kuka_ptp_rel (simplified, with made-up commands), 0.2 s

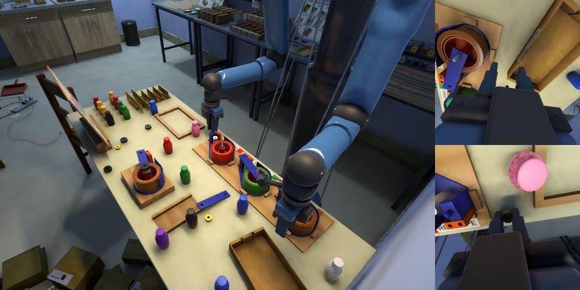R joints 11 -22 111 0 -89 -11, 293 -256 20, 0 0 -100, 0 -100 0, 20. L joints 11 5 98 0 -103 86, 462 291 91, 0 0 -100, 99 12 0, 37. Torso joints 780. Base. Camera 828 456 694, -47 -59 -66, -78 62 0

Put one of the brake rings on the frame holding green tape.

R: PTP_REL {A1 -3.60, A2 -0.12, A3 6.29, A4 -0.01, A5 -6.20, A6 3.60}
R: GRIP(0.2)
L: PTP_REL {A1 0.00, A2 0.08, A3 -0.14, A4 0.00, A5 0.03, A6 0.00}
